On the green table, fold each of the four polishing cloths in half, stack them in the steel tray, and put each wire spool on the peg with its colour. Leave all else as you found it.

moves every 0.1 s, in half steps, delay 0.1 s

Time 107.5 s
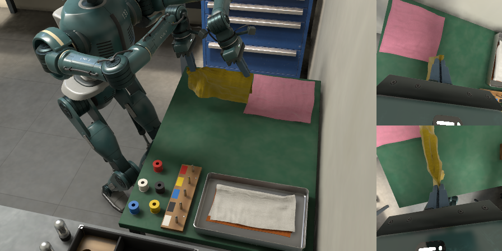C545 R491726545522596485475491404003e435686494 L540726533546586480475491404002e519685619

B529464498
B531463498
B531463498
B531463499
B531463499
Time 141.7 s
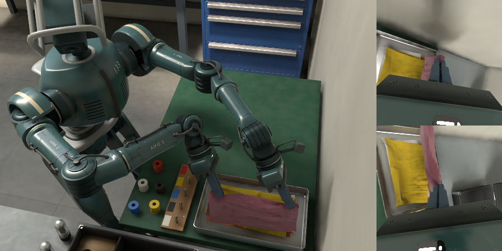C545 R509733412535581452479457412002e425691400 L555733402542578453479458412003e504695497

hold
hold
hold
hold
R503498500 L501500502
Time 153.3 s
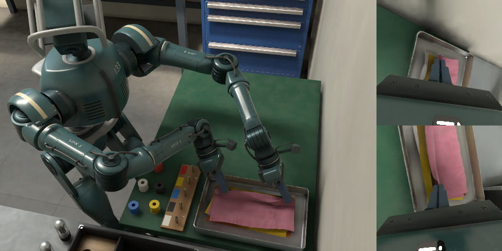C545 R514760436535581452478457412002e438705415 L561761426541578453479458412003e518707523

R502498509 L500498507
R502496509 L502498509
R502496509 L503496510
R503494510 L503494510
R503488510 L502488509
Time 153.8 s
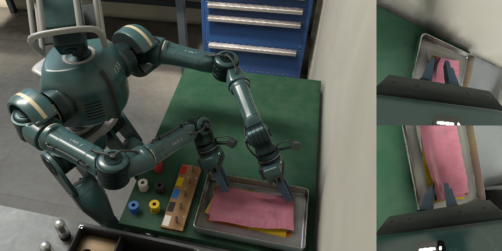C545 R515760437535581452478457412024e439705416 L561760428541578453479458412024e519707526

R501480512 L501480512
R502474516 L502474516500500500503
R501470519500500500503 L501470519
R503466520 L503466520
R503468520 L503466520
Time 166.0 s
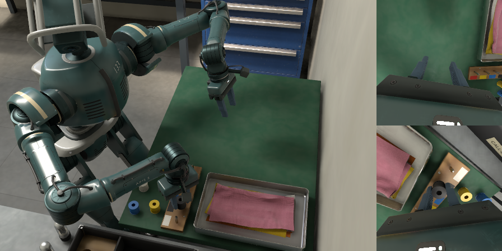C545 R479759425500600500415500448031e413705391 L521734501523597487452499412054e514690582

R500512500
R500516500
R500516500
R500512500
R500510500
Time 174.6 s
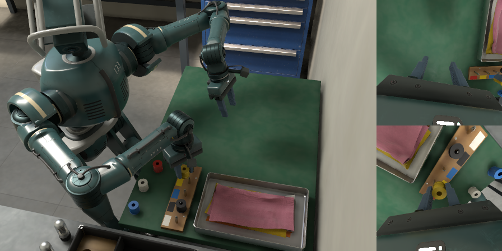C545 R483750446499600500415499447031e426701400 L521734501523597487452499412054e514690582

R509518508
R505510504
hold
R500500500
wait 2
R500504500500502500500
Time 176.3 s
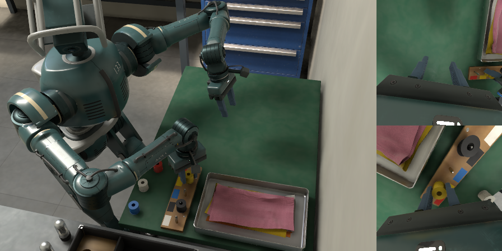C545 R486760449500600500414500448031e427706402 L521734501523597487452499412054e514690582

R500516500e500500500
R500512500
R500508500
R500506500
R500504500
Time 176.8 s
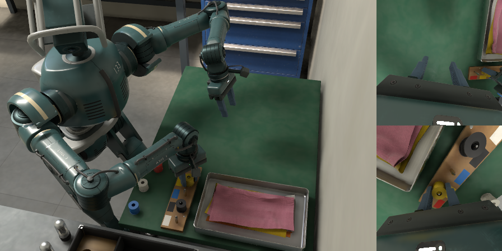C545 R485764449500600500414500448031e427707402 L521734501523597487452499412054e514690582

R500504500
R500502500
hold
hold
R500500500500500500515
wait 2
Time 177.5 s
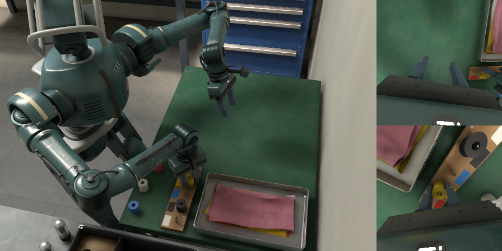C545 R486764449500600500414500448036e427708402 L521734501523597487452499412054e514690582

hold
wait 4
R500492500
R500482500
R500474500
R498470501
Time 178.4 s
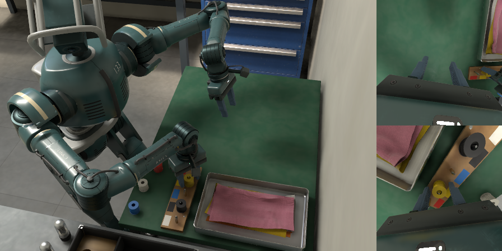C545 R486763449500600500414500448046e427707402 L521734501523597487452499412054e514690582

R497468502
R495468504
R490466507500498500500
R483468510
R478472514500498500500
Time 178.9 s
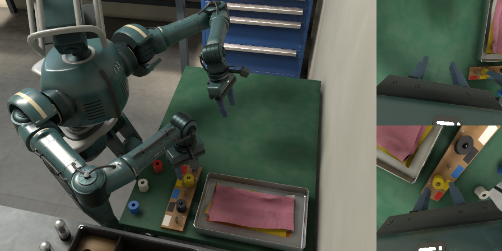C545 R484753450500600500415500448046e427703402 L521734501523597487452499412054e514690582

R473476517500496500500
R467482522
R463490525500496500503
R463496525
R462500526501496502500e498492497
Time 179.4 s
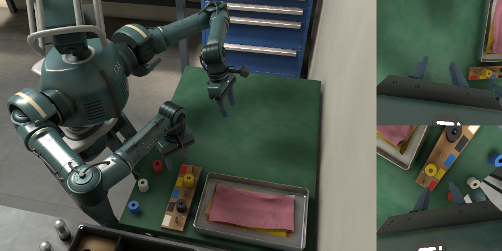C545 R476748455500600500416500445049e426701401 L521734501523597487452499412054e514690582

R463504527e499494498
R463508525500496500500e500504500 Le501502502
R463512525500496500500
R465518523500496500500
R469524523
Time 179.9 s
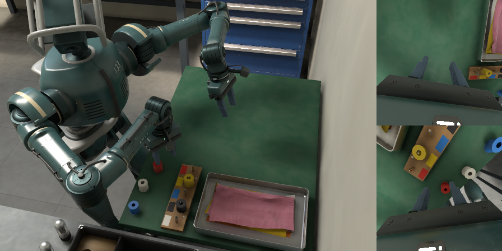C545 R466749462500600500418500442049e425701400 L521734501523597487452499412054e514691582

R474526519500498500500
R481530514
R486534511
R490534507
R494534505
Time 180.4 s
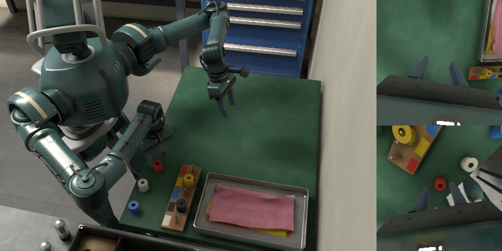C545 R460757467500600500419500441049e426705401 L521734501523597487452499412054e514691582

R497532502
R497530500
R497526500
R500520500
R500512500
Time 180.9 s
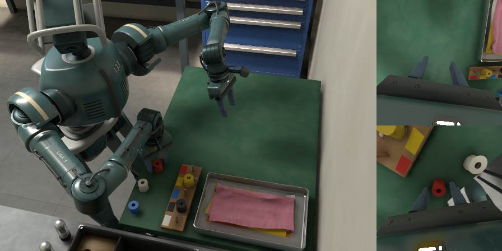C545 R459766467500600499419500441049e425710401 L521734501523597487452499412054e514691582

R500504500
hold
hold
R500500500500500500496
hold
R500500500500500500496
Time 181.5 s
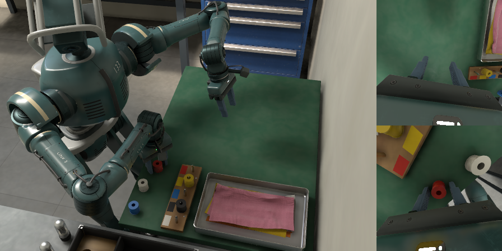C545 R459767467500600500419500441045e425711401 L521734501523597487452499412054e514691582

hold
R500500500500500500496
hold
R500500500500500500496
hold
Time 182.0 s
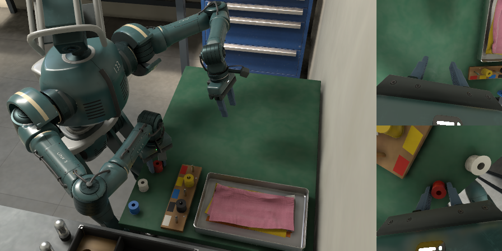C545 R459767467500600500419500441037e425711401 L521734501523597487452499412054e514691582

R500500500500500500496
hold
R500500500500500500496
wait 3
R500490500
R500478500
R500470500
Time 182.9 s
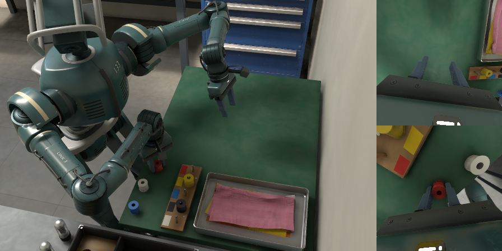C545 R459766467500600500419500441031e425711401 L521734501523597487452499412054e514691582

R502468499
R504464499
R506462498501502502500
R512462499500504500500
R518462497500504500500
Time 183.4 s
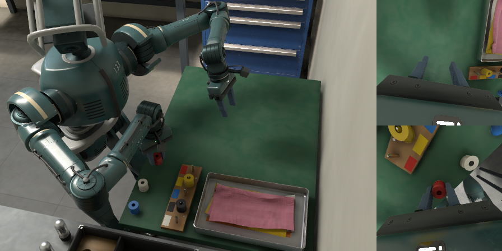C545 R459757467500600500419500441031e426706401 L521734501523597487452499412054e514691582

R526466495
R534472492500502500500
R541480492500504500500
R546488491500504500500e514482512
R547492490499504498500e512486513 Le498494501
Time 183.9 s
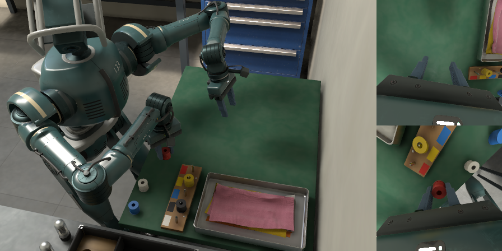C545 R468748465499600500417500444031e428702403 L521734501523597487452499412054e514691582

R546496491
R546502491500502500500
R543506491500504500500
R540508490
R537510493499502498500
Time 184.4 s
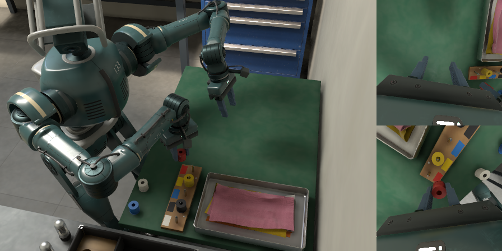C545 R480748463500600500415500447031e432700406 L521734501523597487452499412054e514690582

R534512495
R529516496500502500500
R519518496
R512518496
R506512498
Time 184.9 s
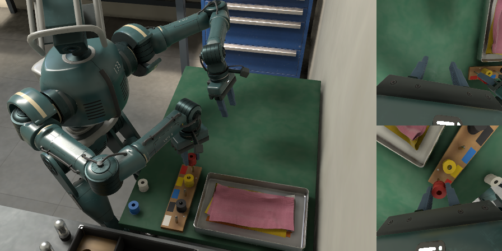C545 R488752461499600500415499448031e435702410 L521734501523597487452499412054e514690582

hold
hold
hold
R500502500
R500506500
R500508500
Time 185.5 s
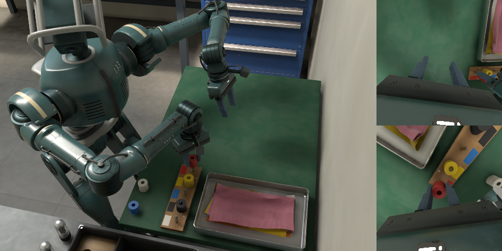C545 R489754461500600500415500448031e435703410 L521734501523597487452499412054e514690582

R500510500
R500512500
R500514500
R500516500
R500516500
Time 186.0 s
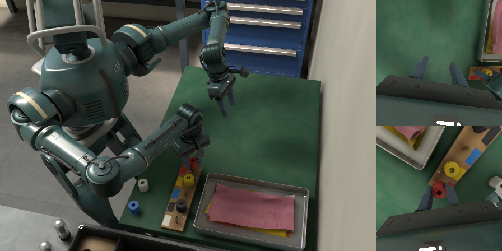C545 R489757461500600500415500448031e435704410 L521734501523597487452499412054e514690582

R500516500
R500518500
R500518500
R500516500
R501512502
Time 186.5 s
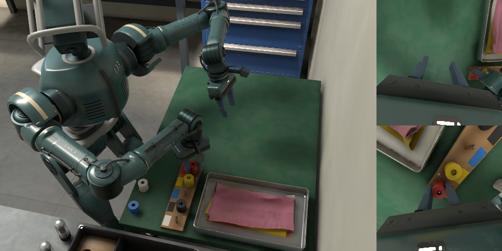C545 R489762461500600500415500448031e434707410 L521734501523597487452499412054e514690582

R501510502
R500506500
R500504500
hold
hold
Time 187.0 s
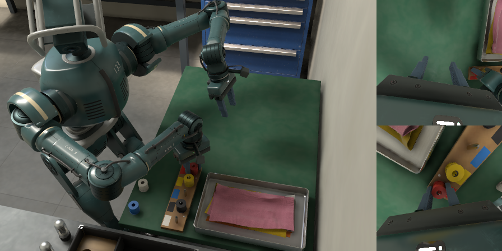C545 R489764461500600500415500448031e434708410 L521734501523597487452499412054e514690582

R498502501500500500515
hold
hold
hold
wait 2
R500490500
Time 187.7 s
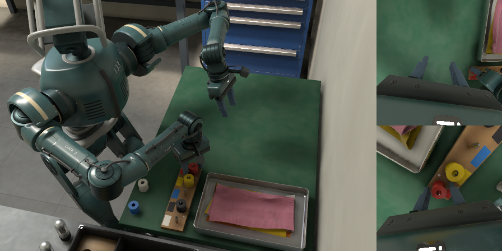C545 R489764461500600500415500448046e434709410 L521734501523597487452499412054e514690582

R499478498
R499472498e499478496
R499470498
R496468498
R490466497
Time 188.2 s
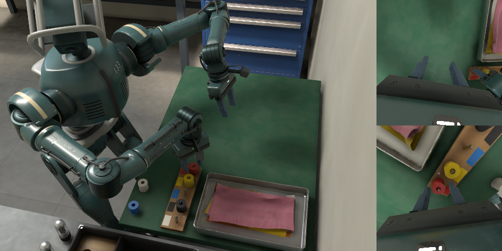C545 R489760461500600500415500448046e434705410 L521734501523597487452499412054e514690582

R484466495
R477470492500498500500
R469474488500496500500
R463480487500494500500
R460484487501494502500
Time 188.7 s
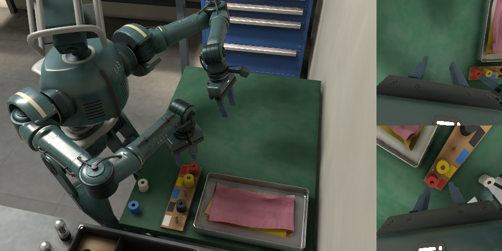C545 R483750459500600500415500447046e431701406 L521734501523597487452499412054e514690582

R456488485501494502500
R454494485500494500500
R454498485500492500503
R454500485498492501500
R454502485500494503500
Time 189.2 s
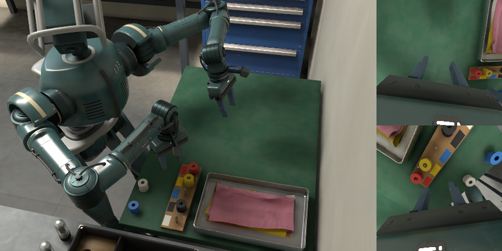C545 R471747455501600500419500441048e423701398 L521734501523597487452499412054e514690582

R452506486501494502500
R455510486500492500500
R456512485500492500500e467498479
R458516487500494500500e465504479
R460520487500496500500e467510482 Le500498500
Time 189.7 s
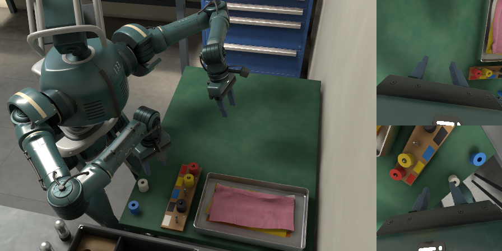C545 R458750451500600500423500436049e414701392 L521734501523597487452499412054e514690582

R464526489501496502500
R471530491
R478530494
R484534495
R489534496
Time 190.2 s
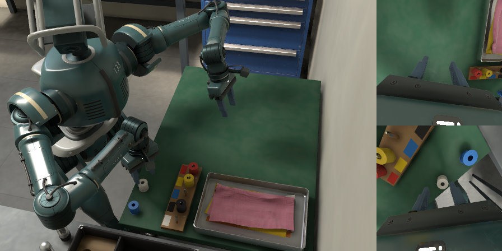C545 R449757449500600500425500434049e406705388 L521734501523597487452499412054e514690582

R494532499
R497530500
R499528498
R500524500
R500512500
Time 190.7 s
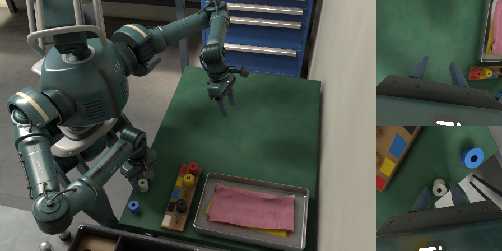C545 R448765448500600500425500434049e404710388 L521734501523597487452499412054e514690582

hold
R500500500
hold
R500500500500500500496
hold
R500500500500500500496
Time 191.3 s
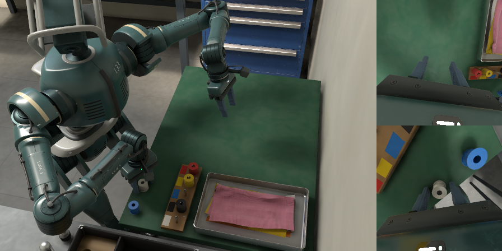C545 R448767448500600500425500434049e404711388 L521734501523597487452499412054e514690582

hold
R500500500500500500496
hold
R500500500500500500496
hold
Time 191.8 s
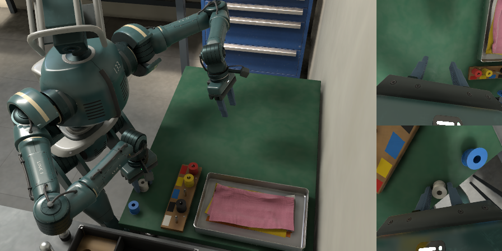C545 R448767448500600500425500434039e404711388 L521734501523597487452499412054e514690582

R500500500500500500496
hold
R500500500500500500496
hold
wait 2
R500490500
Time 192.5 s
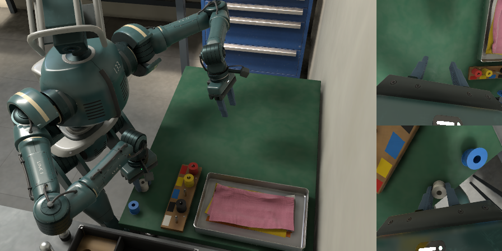C545 R448767448500600500425500434030e404711388 L521734501523597487452499412054e514690582

R500478500
R500470500
R502466499
R502464496500502500500
R505462494500504500500
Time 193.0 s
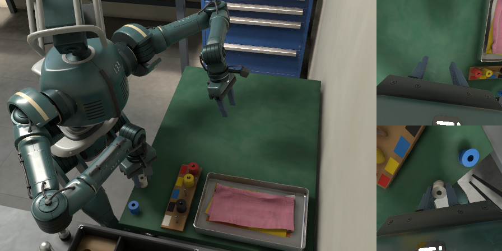C545 R448760448500600500425500434030e404708387 L521734501523597487452499412054e514690582

R510462487500504500500
R516464481498504501500
R521470475500506500500
R527476470500506500500
R530482463500506500500
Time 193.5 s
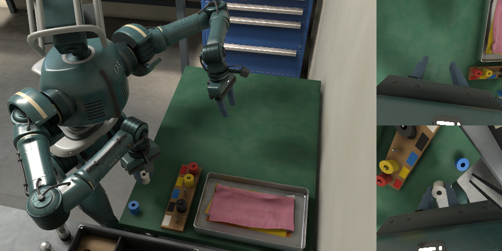C545 R452751443500600500422500438030e404703387 L521734501523597487452499412054e514690582

R531486462
R531492462499504498500e496486498
R532494459497506500500
R532496459500506500500
R533498461500506500500 L500500500
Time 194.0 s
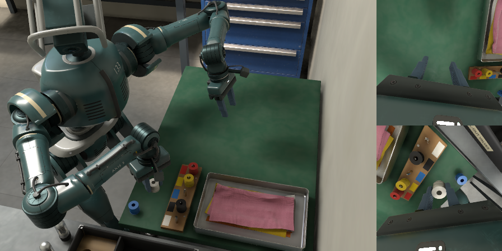C545 R460748432500600500419500441030e403700386 L521734501523597487452499412054e514690582

R533502461499506498500
R531504462499504498500
R530506463500504500500
R529506466500506500500
R526508468
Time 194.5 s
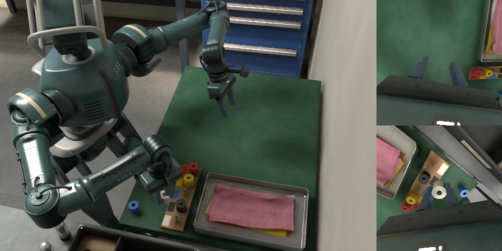C545 R468748422500600500416500445030e403701386 L521734501523597487452499412054e514690582

R525510469500504500500
R523510473
R519512476
R514516482
R510518487
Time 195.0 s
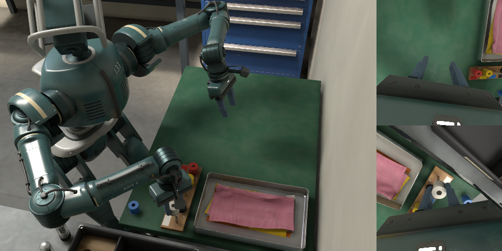C545 R475751414500600500415500448030e406702387 L521734501523597487452499412054e514690582

R505512494
hold
hold
R500502500
R500506500
R500510500
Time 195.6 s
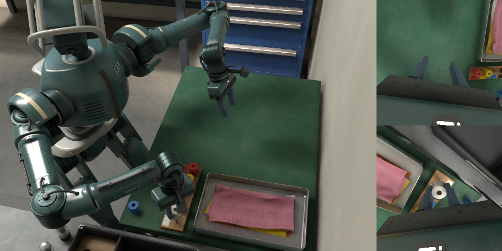C545 R476754413500600500415500448030e406703388 L521734501523597487452499412054e514690582

R500510500
R500512500
R500512500
R500514500
R500518500
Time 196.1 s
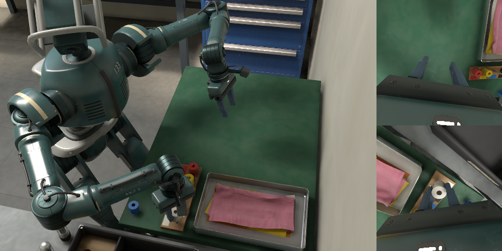C545 R476757412500600500415500448030e406705388 L521734501523597487452499412054e514690582

R500518500
R500518500e500498500
R500516500
R500514500
R500514500
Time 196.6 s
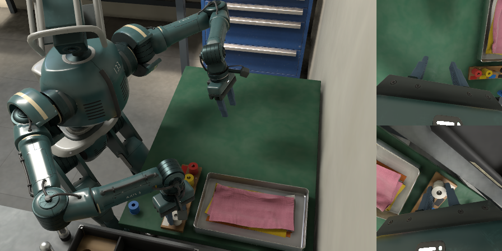C545 R476761412500600500415500448030e406706388 L521734501523597487452499412054e514690582

R500510500
R498506501
R498504501
R500504500
hold
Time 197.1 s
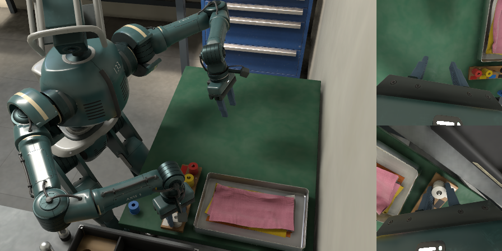C545 R476764413500600500415500448030e406707388 L521734501523597487452499412054e514690582

hold
R500502500500500500516
hold
hold
hold
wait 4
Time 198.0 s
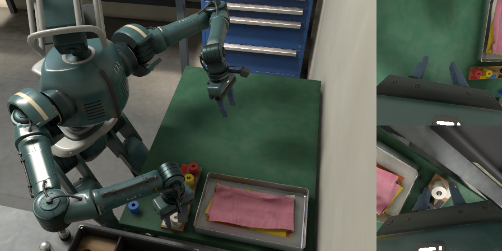C545 R476764413500600500415500448046e406707388 L521734501523597487452499412054e514690582

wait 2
R500490500
R500480500
R500474500
R498470501
R496466501
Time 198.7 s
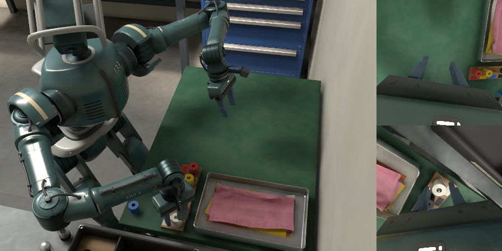C545 R476761413500600500415500448046e406706388 L521734501523597487452499412054e514690582

R492466503
R485466506
R479468508500498500500
R471472511498494501500
R465478513500494500500
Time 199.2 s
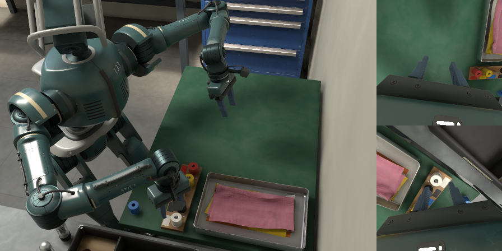C545 R473752414500600500415500448046e403702387 L521734501523597487452499412054e514690582

R459484515500494500500
R459490518500492500503
R457496519500492500500
R454500519501492502500
R456504518501492502500
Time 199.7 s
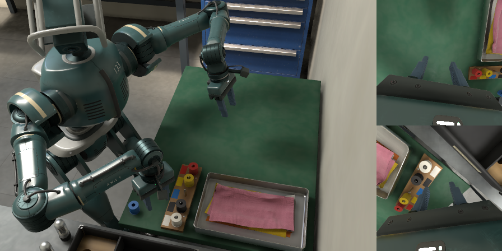C545 R462747419500600499419500441049e396701384 L521734501523597487452499412054e514690582

R457508519500494500500
R459512518500494500500e472496493
R459516518501492502500e472498493
R462520516501492502500e478510497
R466526515500494500500e476512495
